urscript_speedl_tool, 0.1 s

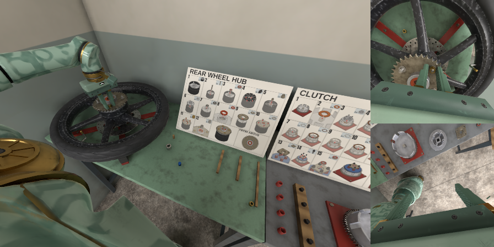R 522 189 -167, 0 100 1, 82 1 -57, 110. L -327 366 483, -1 100 0, -64 0 -77, 20. Base. Head 35 45. Camera 530, 0 71 71, 100 0 0

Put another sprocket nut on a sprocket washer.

speedl(in_tool([0.000, 0.000, 0.000, 0.00, 0.00, 0.00]), a=5) # right
rq_move(0) # right
speedl(in_tool([0.031, -0.010, -0.072, -0.01, 0.00, -0.03]), a=5) # left
rq_move(208) # left
set_base([0.000, 0.000, 0.00])
set_head([0.00, 0.00])
